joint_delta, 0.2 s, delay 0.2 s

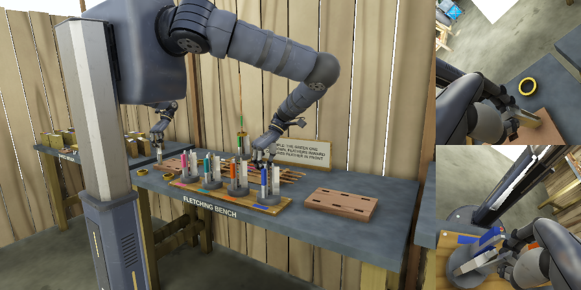R joints 60 45 -94 89 -74 80 60, 373 -207 892, -2 4 -100, -92 39 4, 9, tips 15 33 124, 23 58 125, 7 57 126, -10 43 56, -22 41 51. L joints 41 58 -61 73 -99 105 16, 379 461 892, 0 0 -100, 100 7 0, 6, tips 15 -34 124, 24 -55 125, 6 -55 125, -10 -42 56, -22 -41 51. Torso joints 843. Base. Camera -421 -744 1221, 70 67 -24, 68 -73 -6

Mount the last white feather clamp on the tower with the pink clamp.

R514517509525511510513514t500494500i500507500m500509500r500497504l500499503 L511528529547562543599494t503477491i497512495m499510495r500498499l500500499 B500500500
